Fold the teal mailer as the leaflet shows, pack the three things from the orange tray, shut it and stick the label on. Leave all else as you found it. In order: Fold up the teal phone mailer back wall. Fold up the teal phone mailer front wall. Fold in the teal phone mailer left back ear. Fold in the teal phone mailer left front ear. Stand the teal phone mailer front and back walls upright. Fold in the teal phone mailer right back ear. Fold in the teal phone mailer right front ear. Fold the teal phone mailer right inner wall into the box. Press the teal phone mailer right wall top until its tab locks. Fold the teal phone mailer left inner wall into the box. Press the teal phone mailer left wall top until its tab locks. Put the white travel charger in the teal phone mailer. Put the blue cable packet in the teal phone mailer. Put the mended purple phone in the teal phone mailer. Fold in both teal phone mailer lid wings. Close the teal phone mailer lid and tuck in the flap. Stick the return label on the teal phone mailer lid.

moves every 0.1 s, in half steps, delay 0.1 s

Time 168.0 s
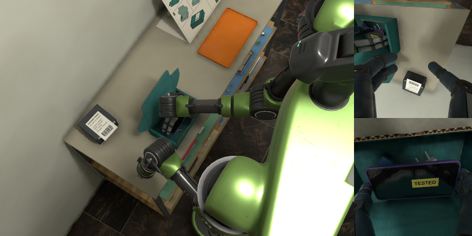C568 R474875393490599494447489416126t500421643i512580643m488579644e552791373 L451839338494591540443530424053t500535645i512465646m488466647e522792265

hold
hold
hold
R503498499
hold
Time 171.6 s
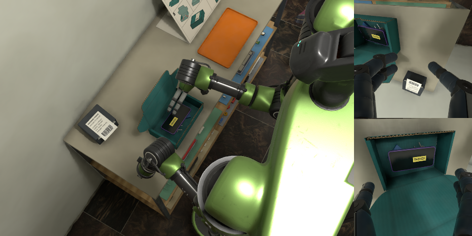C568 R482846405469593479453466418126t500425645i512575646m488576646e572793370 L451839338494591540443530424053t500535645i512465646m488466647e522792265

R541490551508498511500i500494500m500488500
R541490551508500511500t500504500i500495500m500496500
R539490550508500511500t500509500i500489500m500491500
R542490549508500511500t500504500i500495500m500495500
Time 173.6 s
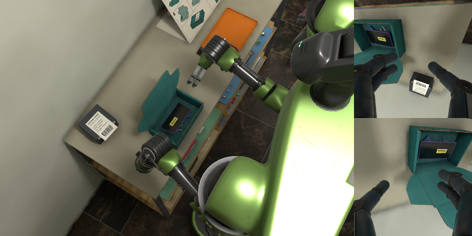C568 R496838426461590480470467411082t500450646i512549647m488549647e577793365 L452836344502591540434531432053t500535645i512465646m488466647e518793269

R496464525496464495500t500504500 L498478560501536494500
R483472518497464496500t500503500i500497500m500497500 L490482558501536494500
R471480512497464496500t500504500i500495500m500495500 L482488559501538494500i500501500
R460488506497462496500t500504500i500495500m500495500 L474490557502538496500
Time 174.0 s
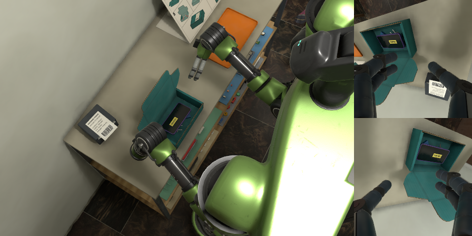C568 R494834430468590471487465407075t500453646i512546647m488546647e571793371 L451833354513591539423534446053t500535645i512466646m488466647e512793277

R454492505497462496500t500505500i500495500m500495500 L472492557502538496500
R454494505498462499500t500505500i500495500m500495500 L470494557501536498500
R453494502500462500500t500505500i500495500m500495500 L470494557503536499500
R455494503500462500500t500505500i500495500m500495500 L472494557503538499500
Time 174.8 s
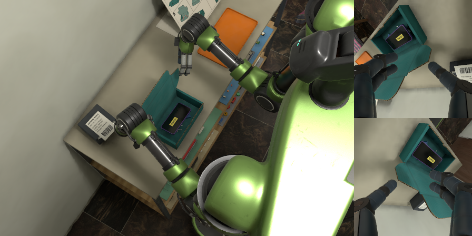C568 R481832431482590461520464409055t500464645i512536647m488536647e559792381 L443832370528590533409536477052t500535645i512466646m488466647e499792291

Rt500509498i500493499m500493499
Rt500498501i500500501m500500501
Ri500501500m500501500 L501498498
R499502497 L501502503
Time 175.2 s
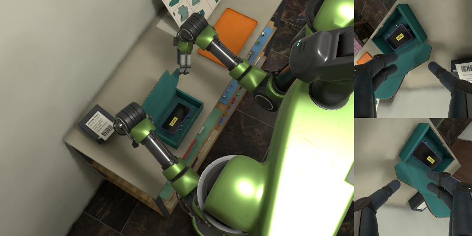C568 R481832431482590460521464409049t500467645i512533647m488533647e559792381 L443832370528590533409536478052t500535645i512466646m488466647e499791292

R484518492 L501518516
R470538484 L502538530
R459552476 L504552543
R456556472502504501500t500502500i500497500m500497500 L503556545500496500500t500497500i500503500m500503500
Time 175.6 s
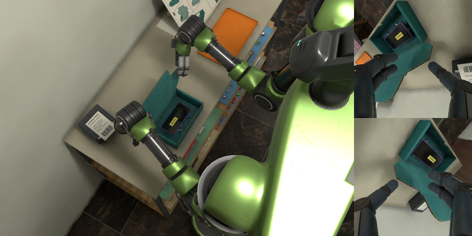C568 R477837429483590460521464409052t500465646i512534646m488534646e557792381 L442837374528590533409536478052t500535645i512466646m488466647e498791294

R468542479503524499500t500506499i500496500m500496500 L505542534499474502500t500493499i500505500m500505500
R486526484505550498500t500504500i500497500m500497500 L507526517496450503500t500497500i500503500m500503500
R502510488506568497500t500506499i500496500m500496500 L511510501495434504500t500495499i500504499m500504499
R513502489506574497500t500512497i500490498m500490498 L515502492495430504500t500488497i500510498m500510498
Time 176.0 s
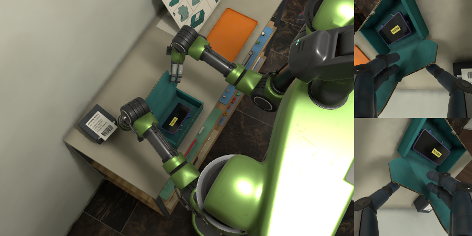C568 R473842427476591466502465406044t500470645i512531646m488531646e558792380 L443842379521591536415535460044t500531645i512470646m488469646e498791296

R516498486506568497500t500502500i500498500m500498500 L516498491495436504500t500498500i500501500m500502500
R515498485506560497500t500511497i500492498m500491498 L518498491495442504500t500489498i500508499m500509499
R511500483505556498500t500519493i500486496m500484496 L518498496495446504500t500481494i500514497m500516496
R508500484504552497500t500527488i500480493m500478493 L519500499495450502500t500474489i500520494m500522493
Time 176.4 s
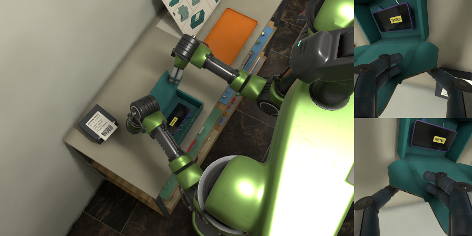C568 R475842425468592479470469410027t500479643i512521644m488525645e562793376 L445842377506592538432532434028t500522644i512479645m488475646e500791295

R507500483504548497500 L520500501496454503500
R505498482504542497500t500519492i500486496m500483495 L518500505497458501500t500480491i500515495m500518494
R503500481504536497500t500513496m500483495 L516500504497462501500t500487495m500516495
R501500485503532499500i500493499m500482494 L513500505497468501500t500489497m500517495
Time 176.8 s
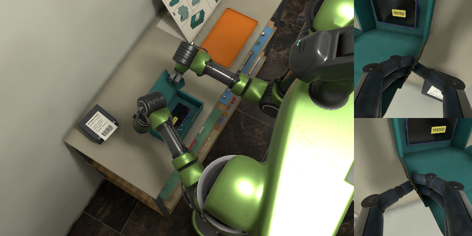C568 R476843423465593489449471419000t500495638i512507640m488514643e563793375 L448843378496593537449530419000t500506638i512494641m488487643e501791296

R499502486501526498500t500513495i500490497m500481493 L511500506497474501500t500487495i500509497m500518493
R499502488501522498500t500514494i500489496 L509500505497480501500t500486494i500510496m500518493
R497502489501516498500t500515493i500488495m500481492 L507500504498484499500t500485493i500512495m500518492
R498502490t500516492i500487494 L507502504m500518492
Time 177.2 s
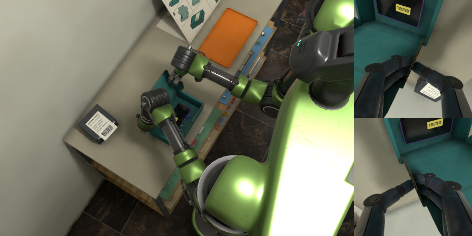C568 R476843421464593494438472426000t500495640i512507642m488511644e562793375 L449843379491593535460528413000t500506640i512494642m488489644e501791298

R498504492498490499500i500486493 L505502503501508498500t500484492i500513494m500518492
R498504495497474501500i500485493 L504504502503526499500i500514493
R499504497497472501500 L502504501503528499500i500515493
hold
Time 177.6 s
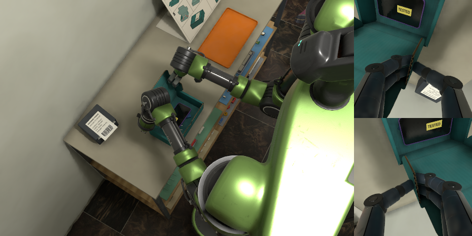C568 R475843421465593491444471422000t500495640i512508643m488509644e563793375 L449843379494593536454529416000t500506640i512493643m488491643e501791297

R499504497499490502500t500516492i500483491m500485493 Li500516491m500515493
hold
hold
hold
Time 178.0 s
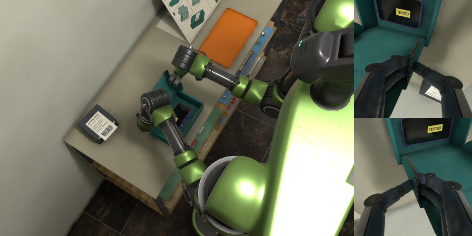C568 R475843421465593490447471420000t500495640i512508643m488509644e563793375 L449843379495593536451530418000t500506640i512493643m488492643e501791297

R500506496500506500500 L502504501500494500500
R500506496501512498500i500482490m500486494 L502504501497488501500t500484493i500517490m500514494
R500506496501512498500 L504504502497488501500
hold
R500506496500504500500 L502506501500496500500
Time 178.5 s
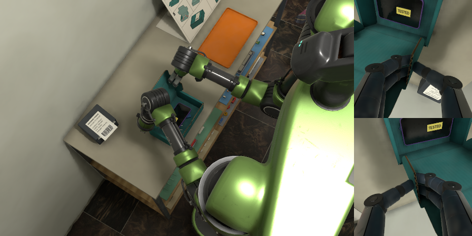C568 R475843421465593492443472423000t500495640i512508643m488509644e563793375 L449843379493593535455529415000t500506640i512493643m488491644e500791298

Rt500515493
hold
Lt500485493i500518490m500515493
Ri500481489
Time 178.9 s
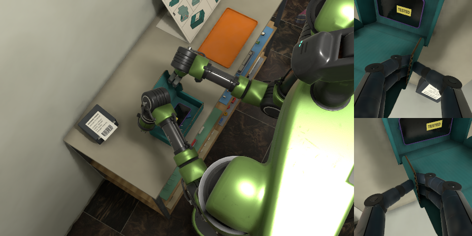C568 R475843421464593493442472424000t500495640i512507643m488509644e563793374 L449843379492593535456529415000t500506641i512493643m488491644e501791298

hold
L503506499
R503506495501498503500 L505506498501502503500i500519489
R506508492503498506500 L509508496505502507500
R516510488509498514500 L516510491510500515500
R523514483515500524500 L525514486516500525500
R534520475524500535500 L536520479522500535500
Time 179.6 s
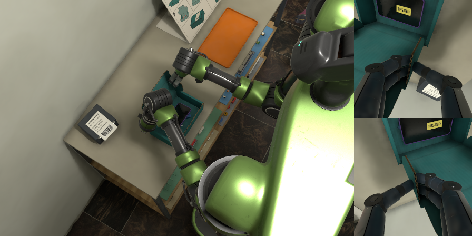C568 R476843420460592495443471423000t500495640i512507643m488509644e568793372 L450843379488592538455529416000t500506641i512493643m488491644e503792293

R541528470529500547500 L544526473528500546500
R546534468533498554500t500514493i500480488 L547534471534502552500
R545538470535498557500 L546538472536502555500t500486493i500520488
R543544471536498555500 L544542473536502555500
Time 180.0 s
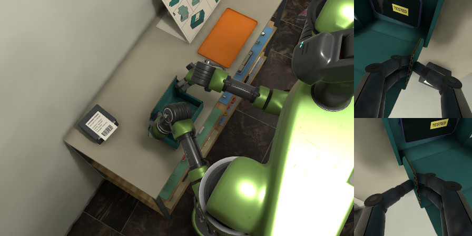C568 R482846416440579509450471419000t500495640i512507643m488509644e589791363 L456845375467580551448529420000t500506641i512493643m488491644e511793277

R537548472536500555500 L540548476536502555500
R534552475535498557500 L536552479535502557500
R531556476535498557500 L533554481537502558500
R528558477535496557500 L529556484536502555500
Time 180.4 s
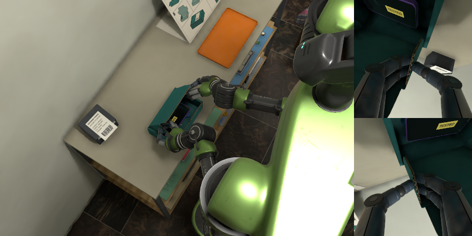C568 R488851413420555523457474413000t500495640i512507642m488510645e603787361 L462851371446555563440527425000t500506641i512494643m488491644e512793267

R526558477534496555500 L528558485536502555500
R522560480534496555500 L523558487534502555500
R517560482533496554500 L519558490535502553500
R509546482525496543500 L514544494527504539500
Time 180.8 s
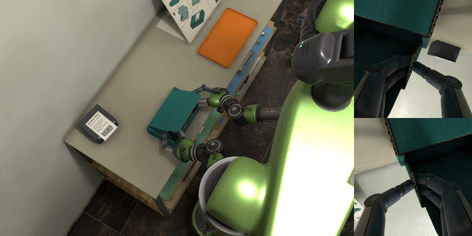C568 R492859411408524531464480409000t500494640i512507642m488510645e600788365 L465859369433524571432521429000t500506641i512494643m488491644e510793274

L508526498516504525500t500486494i500520487
R500512491505496512500t500514494i500480487
R499504493
L502500501
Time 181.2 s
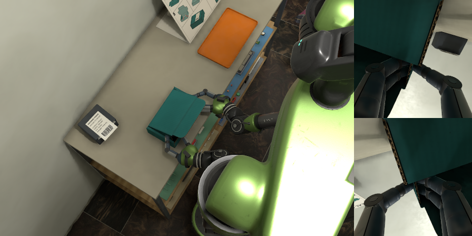C568 R493863410405507531469483407000t500494641i512507642m488509644e594790367 L467863368432507573429517432000t500507641i512494643m488491644e511793281

hold
Rt500513494i500483489m500489495 Lt500487494i500517489m500512494
Rt500506498i500492496m500495498 Lt500495498i500508496m500505498
Rt500499500i500501500m500501500 Lt500501500i500499500m500499500
Rt500498500i500502500m500502500 Lt500502500i500498500m500498500
Rt500497500i500503500m500503500 Lt500503500i500497500m500497500
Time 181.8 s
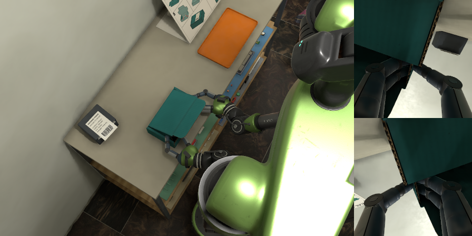C568 R493863410405507530469483407000t500492642i512508643m488510645e594790367 L467863368432507573429517432000t500509642i512493643m488490645e511793281

Rt500497500i500504500m500504500 Lt500503500i500496500m500496500
Rt500497500i500503500 Lt500503500
hold
hold
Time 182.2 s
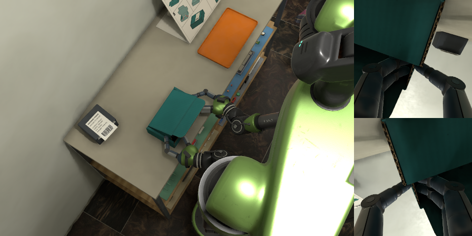C568 R492864409405507530469483406008t500487642i512511643m488514645e594790367 L467863369432507573428517432008t500513642i512489643m488486645e511793281

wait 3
Rt500501499
Lt500499500
Rt500499500i500502501m500503500 Lt500501500i500497500m500498500
R514500491t500495502i500506502m500505501 L514500491t500505502i500494502m500495501
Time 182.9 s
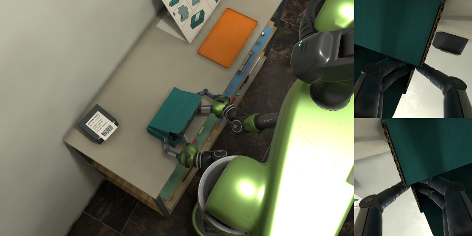C568 R492864409405507530469483406010t500487642i512512643m488515645e594790367 L467863369432507573428517432009t500513642i512488643m488486645e511793281

R531500480t500491503i500508503m500506501 L531500480t500509503i500492503m500494502
R546500472t500490503i500508502m500506501 L546500472t500509503i500492503m500494502
R553498469t500494502i500506502m500504501 L552498466498498499500i500494502m500495501
R551486489502508496500i500504501 L534486461482492491500t500504501i500495501m500496500
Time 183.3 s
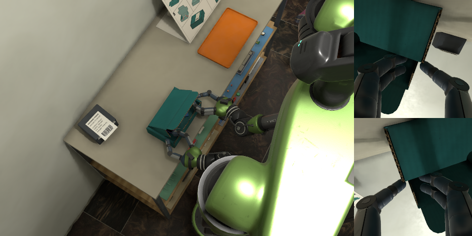C568 R498864406405507530469483406026t500477645i512520646m488521646e599789369 L472863365432507573429517432026t500522645i512480646m488479647e511793279

R547468514504518493500 L506472454460484481500t500503500i500496500m500497500
R541452538505528487500t500499500i500502500m500502500 L481458447440478468500t500504500i500496500m500496500
R538442552503534481500 L468450440427478459500i500497500
R527432551500536479500 L459446449423482448500t500504500i500496500m500496500
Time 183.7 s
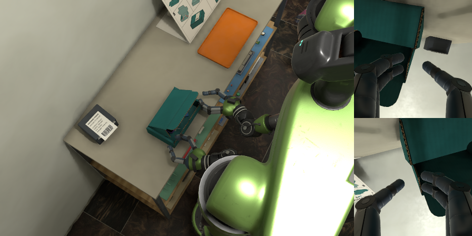C568 R505858410410512541458487410030t500476645i512523646m488523646e607786370 L471859358428534561438507422034t500526645i512475646m488475647e508792266

R512420541494534477500 L449442468426488443500t500502500
R496410525488532476500t500499500i500501500m500501500 L438442494432494437500t500503500i500496500m500497500
R482404513483528473500 L429442514438500433500
R474402507477522472500 L423444525444506430500t500503500i500496500m500497500
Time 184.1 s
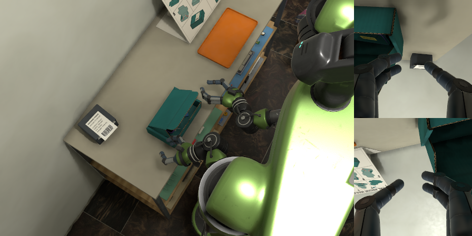C568 R506845416421525555441489420031t500475645i512523646m488524646e613783370 L463852354444575536442496419041t500529645i512472647m488472647e512792265

R469402504473516470500 L420444528453512427500m500497500
R463410494469510470500t500499500i500501500m500501500 L422452536461518425500t500504500i500497500m500496500
R450424476466504471500 L429468548470524425500t500503500i500498500
R439442456463498471500 L438486562479530425500t500504500i500497500m500496500
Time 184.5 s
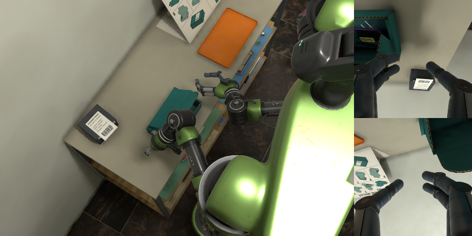C568 R501832416431546555433487427033t500474645i512524646m488524646e611784370 L452845359482597518435502424047t500533645i512468647m488468647e508793283

R430454445459492474500 L445498573487534427500
R430466436458486473500t500499500i500501500m500501500 L447504578496538430500t500503500i500496500m500496500
R433476430456478477500 L451506580506540433500
R438486424456470477500 L465512579515544438500t500503500i500496500m500497500
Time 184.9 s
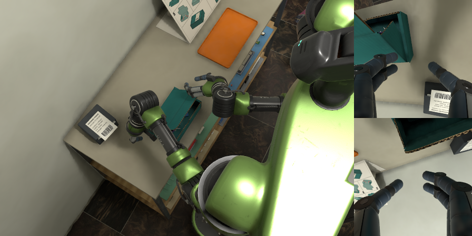C568 R490826407436567539435481427035t500474645i512525646m488525647e600788370 L445846371523596513427526437054t500536645i512465646m488465647e493788304

R445492421456464481500 L490522574522546441500
R446496419457458484500i500501500m500501500 L513530573529548450500t500504500i500496500m500497500
R448498418459452487500 L528536571535550455500m500497500
R447500420462446491500 L534538572542552463500t500504500i500496500m500496500
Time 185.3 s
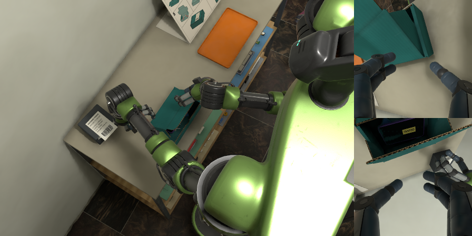C568 R481826394439579509448469420036t500473645i512526646m488526647e591791370 L445850383554583514426555461061t500540645i512461646m488462646e481780315

R447500420463440494500 L537540572547552471500
R456500434471446496500 L532534560543544480500
R472498455480464499500 L521522538531528489500
hold
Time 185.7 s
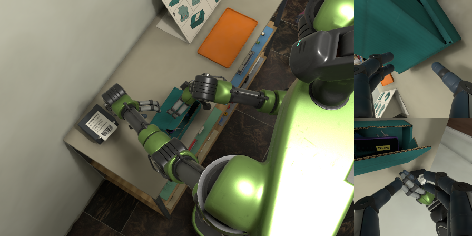C568 R474826382443579478471456415036t500473645i512526646m488526647e584792369 L450855393569571515429570494066t500542645i512459646m488459646e475774322

hold
hold
hold
hold
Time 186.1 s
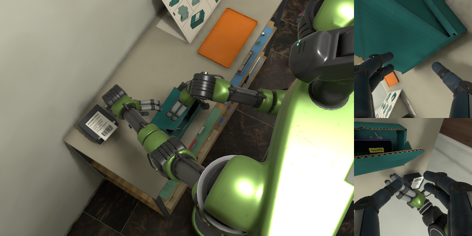C568 R473826381444579476473455415036t500473645i512526646m488526647e584792369 L450855394570570516429571497066t500542645i512459646m488459646e475774322

R524524485500502500500 L511508508503500504500
R548548469500506500500 L521516516505502507500
R571578456 L532524521507504513500
R578594451 L534524521507506513500
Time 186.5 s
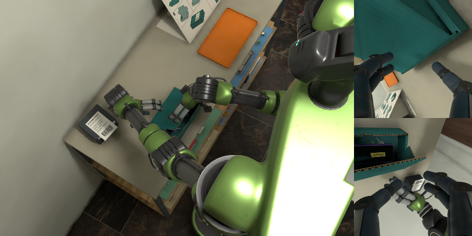C568 R478832378443579477471455416036t500473645i512526646m488526647e591791369 L452857396568572517427569499066t500542645i512459646m488459646e477775322

R574606455 L528520515506504510500
R564614461 L517514507
R547612471t500499500 L509508500
R533608477 L505506496
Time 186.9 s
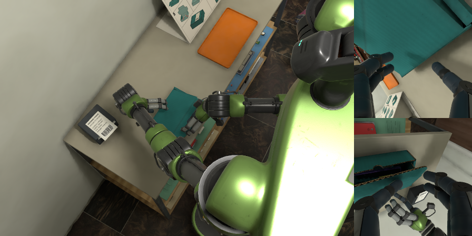C568 R488849372443579477471455416036t500474645i512526646m488526647e601788372 L456860398565574518425566502066t500542645i512459646m488459646e479776322

R521600486 L506504494
R512594490t500499501
R504580497 L508502493
R497566501 L507502495
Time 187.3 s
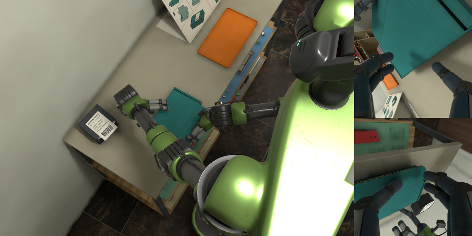C568 R491864370443579477471455416035t500474645i512526646m488526647e600788372 L456861397565574518425566502066t500542645i512459646m488459646e480777321

R491554504t500497501 L507502495
R489546503 L505504496
R489540503t500493502 L505504496
R492534502t500492502 L505504496
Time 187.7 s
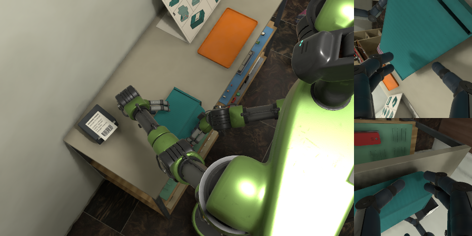C568 R490871371443579477471455416032t500477645i512526646m488526647e597789372 L457862397565574518424566502066t500542645i512459646m488459646e481777321

R495530502t500491502
R497528501t500490502
R495526502t500490502
R492516502
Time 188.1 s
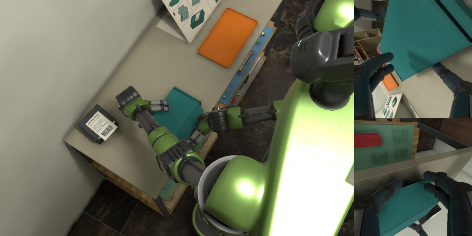C568 R489876371443579477470455416039t500470646i512526646m488526647e595790372 L457862397565574518424565502067t500543645i512459646m488459646e481778320

R492500502
R493482501t500497500
R489468503t500498500 Lt500498501
R486454506
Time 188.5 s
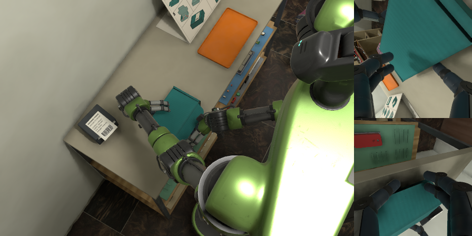C568 R489875372443579477470455416041t500468646i512526646m488526647e595790371 L457862397564574518424565502067t500544645i512459646m488459646e481778320

R483448507t500501500
R480446508t500502500 Lt500497500
R479442509t500503500
R476440510t500502499i500499500m500499500 Lt500496500
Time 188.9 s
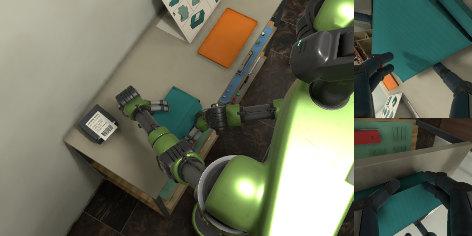C568 R487868373443579477470455416040t500469646i512526646m488526647e596790371 L457862397564575518424565502068t500544646i512459646m488459646e481778320

R472444515t500507498i500495499m500495499
R469452515t500512497i500492498m500491498
R469466515t500512497i500492498m500490498 Lt500495500
R473478513t500508498i500496499m500492498
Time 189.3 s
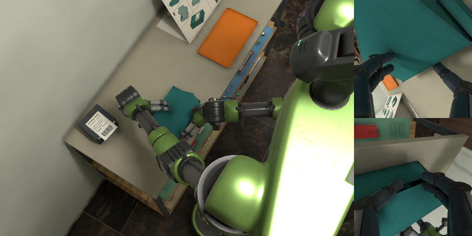C568 R484861375443579477470454416026t500478644i512520645m488522646e594790370 L457861397564574518424565502067t500543646i512459646m488459646e481778320

R478486511t500503500i500501501m500498500
Rt500491503i500508502m500507502 Li500501501
Rt500489503m500509502
Rt500489502
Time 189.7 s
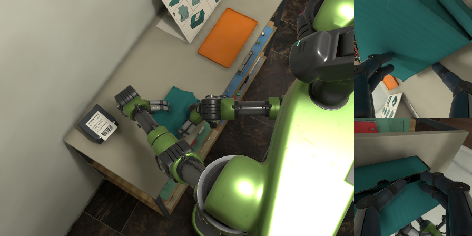C568 R481860376443579477470454416032t500475645i512524646m488524647e592791370 L457861397565574518425566502066t500541646i512457646m488459646e481778320

Rm500503500
Rt500495501m500500499 Lt500498499i500503500
Rm500499500 Li500504500
hold
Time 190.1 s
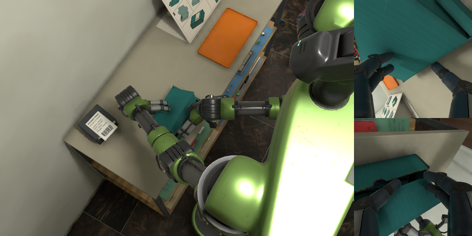C568 R481860376443579477470454416040t500470646i512526647m488527646e592791370 L457861397565574518425566502065t500540645i512457647m488459646e481778320

R497494501t500499500 Lt500499500i500505500
R498494504498502499500
R499494511491506491500t500501500 Li500506500
R500494518483510480500 Lt500499500
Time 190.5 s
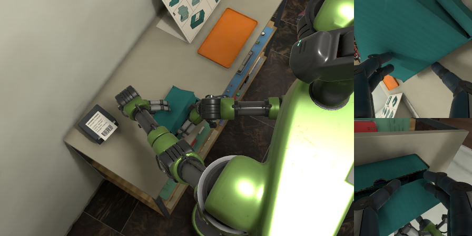C568 R481860377444579476469453417039t500470646i512526647m488526647e592791369 L457861397565574518425566502065t500541645i512457647m488459646e481778320

R501494523476514473500t500501500 Lt500500501
R503494524473516470500t500501499 Li500506500
R504496527471516469500 Li500507500
R503498524473516470500t500501499m500496499 L503504495501500503500
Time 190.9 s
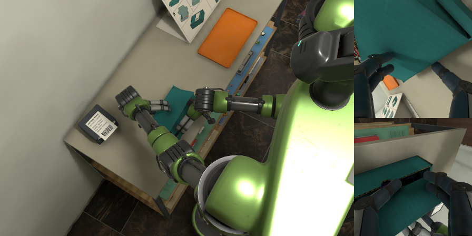C568 R482860380454583469456449426039t500472646i512526647m488530647e584792368 L457861397565574518425566502066t500541646i512458647m488459646e481778320

R501500519t500501500m500494499 L504506497502496508500t500500499
R502506510 L503506499507494513500i500506500
R504514502m500494498 L506508497510494519500
R508520498 L508508493513498523500
